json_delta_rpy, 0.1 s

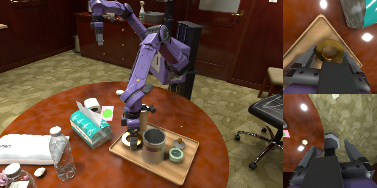R 479 -102 272, 0 0 -100, 0 -100 0, 94. L 451 557 31, 0 0 -100, -17 -99 0, 94. Base. Camera 629 1133 614, -30 -80 -51, -95 32 4

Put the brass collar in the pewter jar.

{"left": {"grip": 0.57}}
